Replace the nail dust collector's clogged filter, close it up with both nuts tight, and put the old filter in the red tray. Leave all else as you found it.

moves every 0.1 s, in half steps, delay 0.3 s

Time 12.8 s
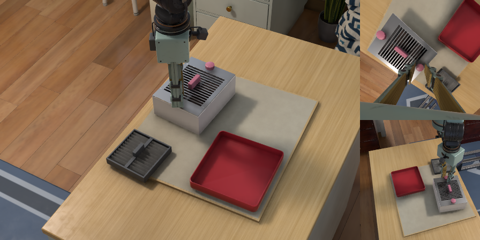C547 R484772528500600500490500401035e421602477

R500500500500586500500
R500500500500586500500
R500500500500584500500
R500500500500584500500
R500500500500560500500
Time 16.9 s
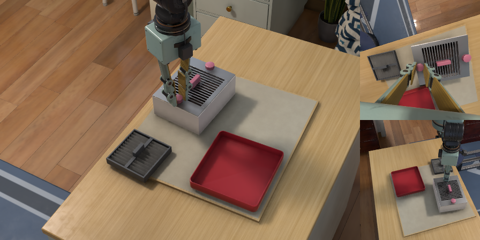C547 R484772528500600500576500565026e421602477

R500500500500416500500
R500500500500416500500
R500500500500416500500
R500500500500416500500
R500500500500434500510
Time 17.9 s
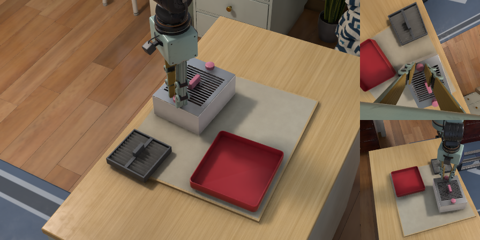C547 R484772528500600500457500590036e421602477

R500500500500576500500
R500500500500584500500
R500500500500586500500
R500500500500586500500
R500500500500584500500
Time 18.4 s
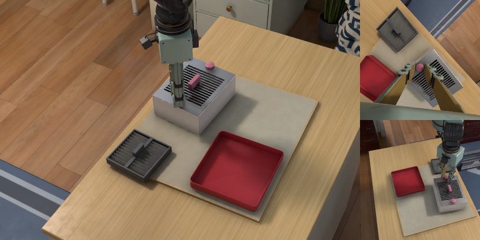C547 R484772528500600500495500600035e421603477

R500498500500584500500
R500500500500584500500
R500500500500586500500
R500500500500586500500
R500500500500584500500
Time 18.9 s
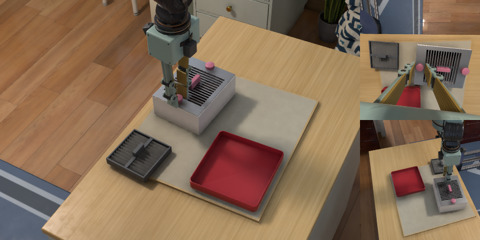C547 R484772529500600500566500575035e421602477

R500500500500584500500
R500500500499584502500
R500500500499586502500
R500500500500586500500
R500500500500584500500
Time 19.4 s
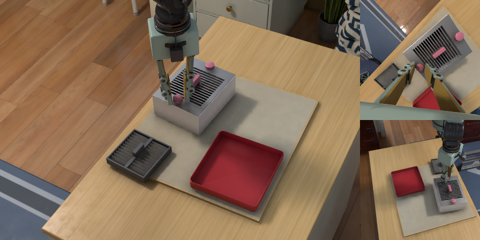C547 R484772528500600500600500507035e421602477

R500500500500584500500
R500500500500584500500
R500500500500584500500
R500500500500584500500
R500500500500584500500
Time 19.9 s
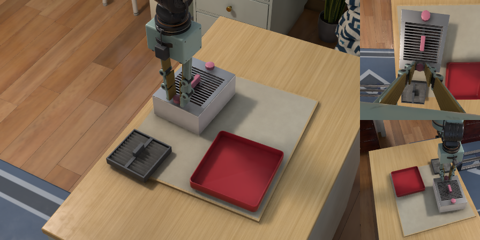C547 R484772528500600500576500435035e421603477

R500500500500586500500
R500500500500586500500
R500500500500584500500
R500500500500584500500
R500500500500584500500
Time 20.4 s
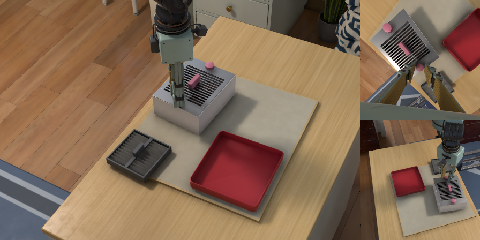C547 R484772528500600500508500400035e421602477

R500500500500586500500
R500500500500584500500
R500500500500584500500
R500500500500584500500
R500500500500586500500
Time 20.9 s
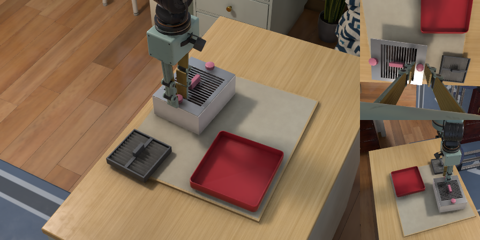C547 R484772528500600500436500423035e421602477

R500500500500580500500
R500500500500550500500
R500500500500518500500
hold
R500500500500500500485
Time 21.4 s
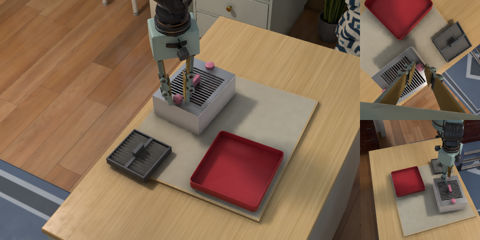C547 R484772528500600500401500486035e421602477

hold
hold
hold
hold
hold
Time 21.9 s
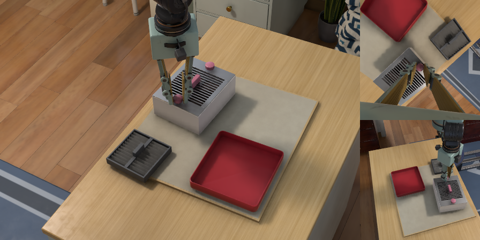C547 R484772528500600500401500490026e421602477

R500500500500464500500
R500500500500430500500
R500500500500416500500
R500500500500416500500
R500500500500416500500
R500500500500414500500
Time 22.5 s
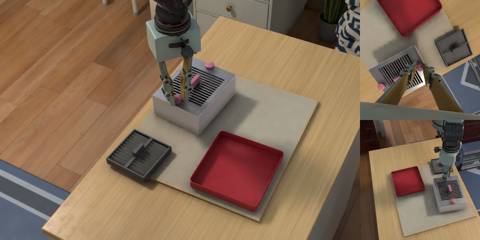C547 R484772528500600500409500458026e421602477

R500500500500414500500
R500500500500416500500
R500500500500416500500
R500500500500416500500
R500500500500414500500
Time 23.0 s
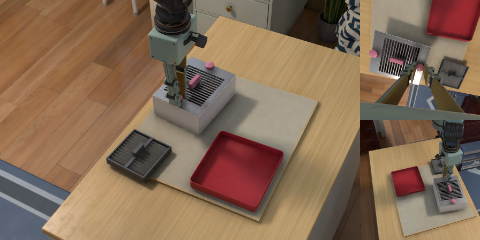C547 R484772528500600500464500407026e421602476

R500500500500414500500
R500500500500416500500
R500500500500416500500
R500500500500414500500
R500500500500414500500
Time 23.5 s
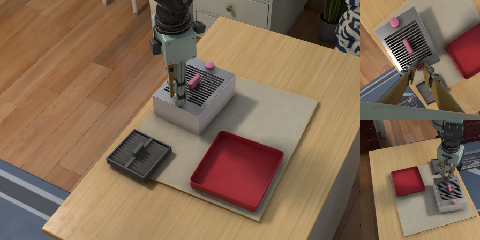C547 R484772528500600500540500408026e421602476

R500500500501416498500
R500500500501416498500
R500500500500416500500
R500500500498414499500
R500500500500414500500
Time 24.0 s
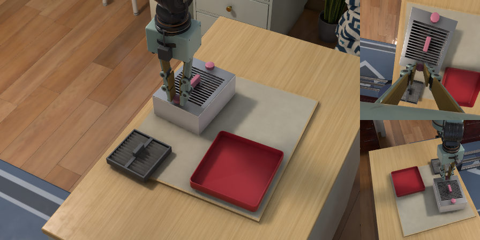C547 R484772528500600500593500462026e421602477

R500500500500416500500
R500500500500416500500
R500500500500414500500
R500500500500416500500
R500500500500416500500
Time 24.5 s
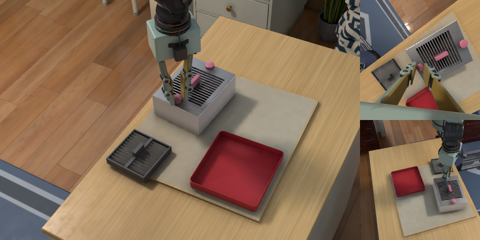C547 R484772528500600500592500538026e421602477

R500500500500414500500
R500500500500414500500
R500500500500416500500
R500500500500416500500
R500500500500416500500
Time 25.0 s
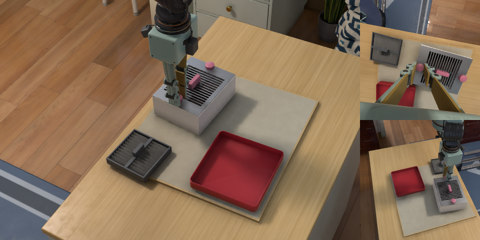C547 R484772528500600500539500592026e421602477

R500500500500414500500
R500500500500434500510
R500500500500466500509
hold
hold
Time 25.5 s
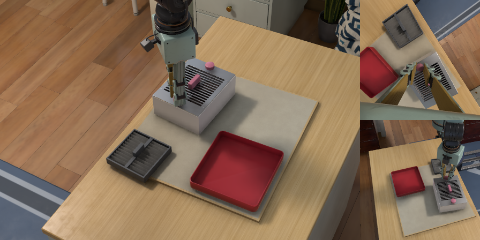C547 R484772528500600500464500593026e421602477

hold
hold
R500500500500520500500
R500500500500552500500
R502500501500576500500
R502500501500584500500
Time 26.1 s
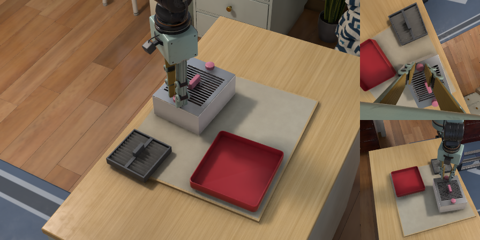C547 R484772528500600500457500590035e421602477

R500500500500584500500
R498500499500586500500
R500500500500586500500
R500500500500584500500
R500500500500584500500
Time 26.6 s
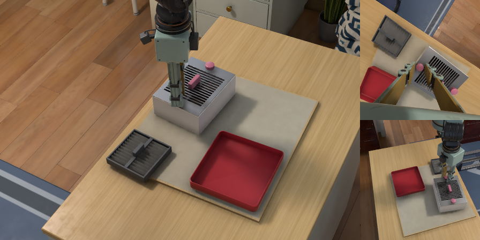C547 R484772529500600500518500598035e421603477

R500500500500584500500
R501500498500584500500
R501500498500586500500
R500500500500586500500
R499500502500584500500
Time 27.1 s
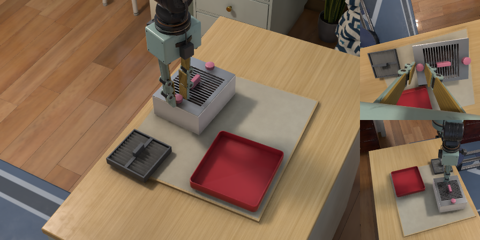C547 R484772528500600500582500557035e421602476

R500500500500584500500
R500500500500584500500
R500500500500584500500
R500500500499584502500
R500500500499586502500
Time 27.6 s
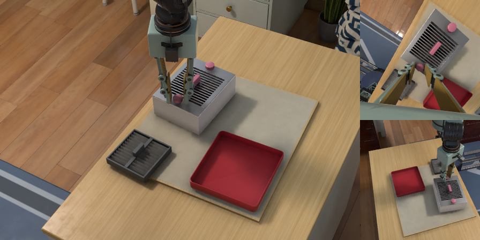C547 R484772528500600500599500483035e421602476

R502500501500586500500
R500500500500584500500
R500498500500584500500
R500500500500584500500
R500500500500584500500
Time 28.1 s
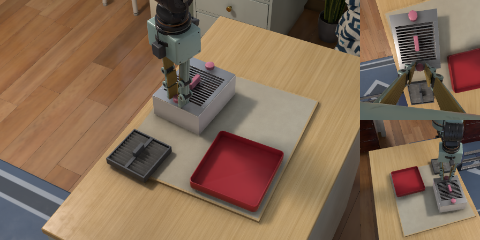C547 R484772528500600500558500419035e421603477

R500500500500584500500
R500500500500586500500
R500500500500586500500
R500500500500584500500
R500500500500584500500
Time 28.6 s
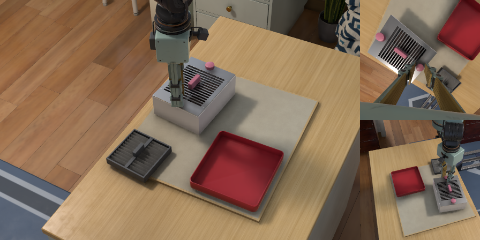C547 R484772528500600500485500401035e421602476

R500500500500586500500
R500500500500584500500
R500500500500584500500
R500500500500580500500
R500500500500550500500
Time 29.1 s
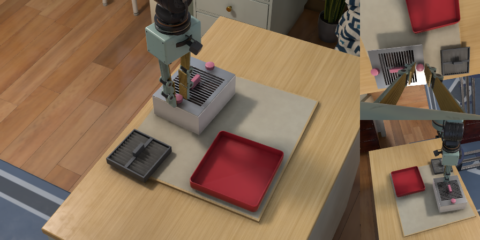C547 R484772528500600500420500440035e421602476

R500500500500518500500
hold
R500500500500500500485
hold
hold
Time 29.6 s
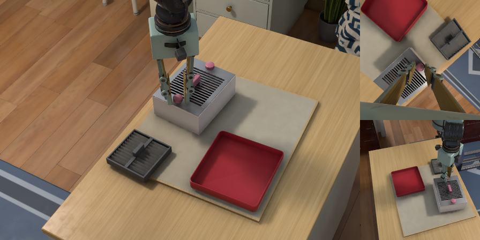C547 R484772528500600500401500490035e421602476

hold
hold
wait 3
R500500500500464500500
R500500500500430500500
R500500500500416500500
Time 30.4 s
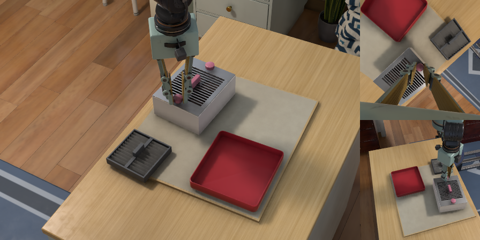C547 R484772528500600500401500490026e421602477

R500500500500416500500
R500500500500414500500
R500500500500414500500
R500500500500416500500
R500500500500416500500
